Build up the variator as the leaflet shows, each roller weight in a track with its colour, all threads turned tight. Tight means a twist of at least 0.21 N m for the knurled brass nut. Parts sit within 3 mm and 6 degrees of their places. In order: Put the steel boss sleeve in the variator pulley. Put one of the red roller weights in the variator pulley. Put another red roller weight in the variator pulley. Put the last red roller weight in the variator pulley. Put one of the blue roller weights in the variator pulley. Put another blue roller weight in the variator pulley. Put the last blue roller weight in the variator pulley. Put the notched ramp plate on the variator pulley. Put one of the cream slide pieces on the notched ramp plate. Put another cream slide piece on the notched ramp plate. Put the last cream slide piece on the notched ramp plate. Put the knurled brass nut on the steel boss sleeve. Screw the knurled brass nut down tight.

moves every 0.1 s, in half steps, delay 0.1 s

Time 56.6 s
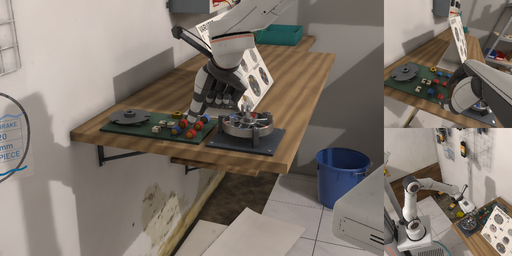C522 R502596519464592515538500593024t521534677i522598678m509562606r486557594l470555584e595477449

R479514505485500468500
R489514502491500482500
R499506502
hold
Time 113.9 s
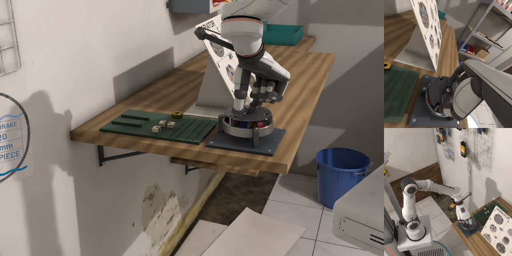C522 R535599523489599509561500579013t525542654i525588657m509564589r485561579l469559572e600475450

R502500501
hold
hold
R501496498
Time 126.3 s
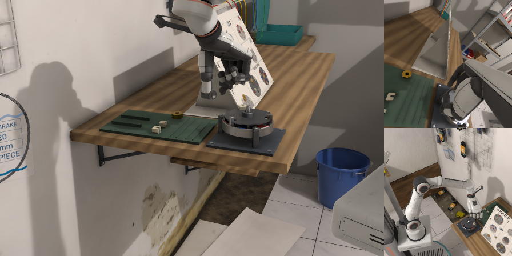C522 R515591534499600500553500585013t524542655i525591656m509562605r486557594l470556584e584482459

R450512495501426503500
R449512497501428503500
R449514497501426503500
R448512499501426503500
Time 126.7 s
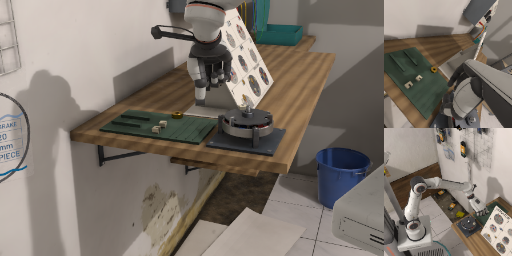C522 R503594533500600500500500600013t524542655i525591656m509562605r486557594l470556584e588480457

R449512497501428503500
R450512495498430503500
R459510497498444503500
R468504500499458504500
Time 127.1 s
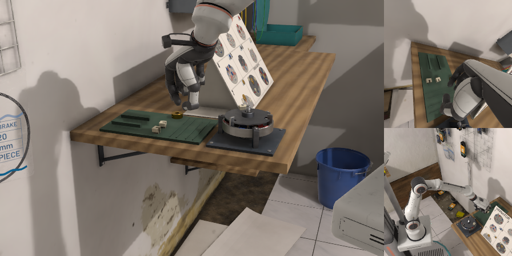C522 R492597532501600499449501586013t524542655i525591656m509562605r486557594l470556584e588480459

R474504499499462504500
R476506500499464504500
R478506500501468503500
R478504500501470503500
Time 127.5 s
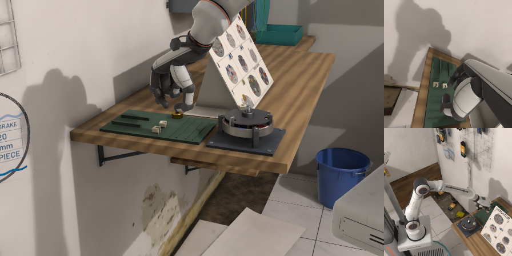C522 R485599532501600500425501566013t524542655i525591656m509562605r486557594l470556584e586482463

R478504500499470502500
R478504500498470503500
R478512497498468503500
R478524497499468502500
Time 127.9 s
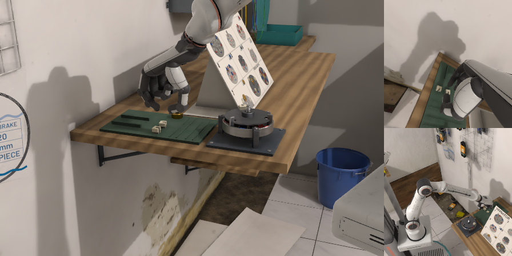C522 R480600532501600500413500549013t524542655i525591656m509562605r486557594l470556584e584484466

R481528499499476502500
R490516501499488504500
R500504500499496504500
hold
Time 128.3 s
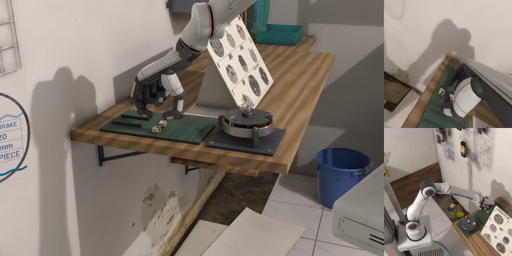C522 R477605532500600501406500535013t524542655i525591656m509562605r486557594l470556584e580487470

hold
hold
hold
R499512497
R498528496498500499500
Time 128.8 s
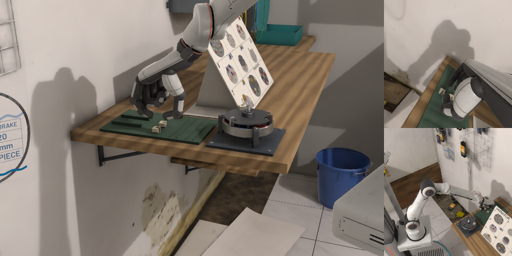C522 R477605532499600500406499535013t524542655i525591656m509562605r486557594l470556584e580487470

R496532495
R497526498t500503499i500498500
R498518499t500505499i500495500
R499512497
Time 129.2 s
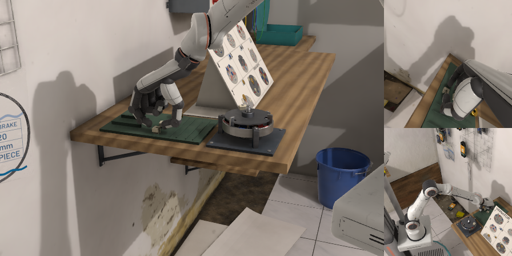C522 R476612531500600500406500535011t524544655i525590656m509562605r486557594l470556584e576490473

R501506498t500503500i500495500
Ri500495500
Rt500502500i500495500
Rt500499500i500499500
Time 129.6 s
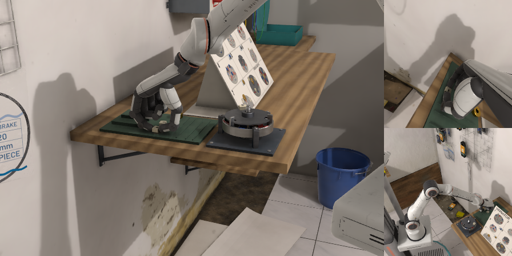C522 R475613531500600500406500535004t524548655i525584657m509562605r486557594l470556584e576490473

Rt501501499i501498498r500500499
Rt501504498i501495497m500500496r500500496l500500497
R499496502t501507497i501494497l501500496
R491490511m500500495r500500496
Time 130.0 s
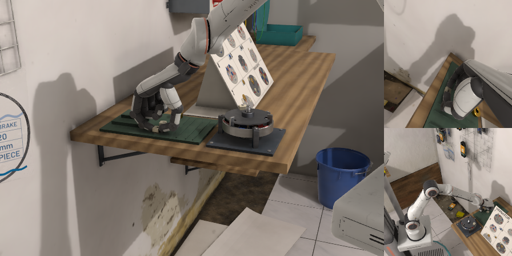C522 R475613531500600500406500535003t525548654i526582656m509562604r486557592l470556583e576490473

R482488519t501507498i501494498m500500495r500500496l501501496
R480496523m500500496r500500496
R483506518i501493497m500500496r500501496l500501497
R492506509t500506498m500500496r500501496l500501497
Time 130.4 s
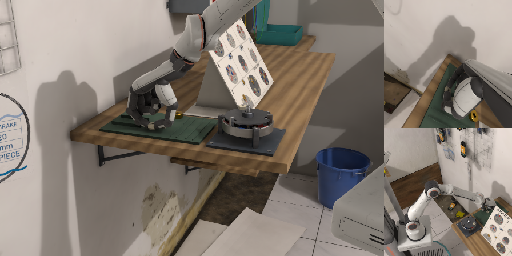C522 R472612535500600500406500535002t525549654i526582656m509562597r486557587l470557578e574493475

hold
Rm500500496r499501497l500501497
hold
Rt501505498i501495498m500501498
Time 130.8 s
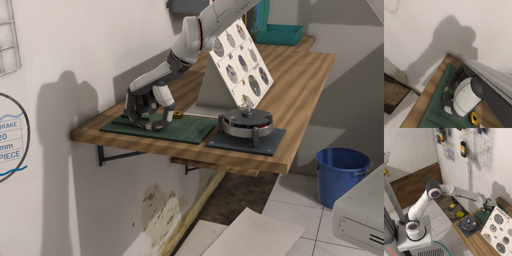C522 R471613536500600500406500535002t524549654i526582656m509562592r486558582l470558574e573494476

Rt500502499i500498499m500500501r500500501l500500501
Rt500499500i500501500m500500502
Rt500499500i500501500l501499501
R503498499497500501500t500498500i500502500m500500501
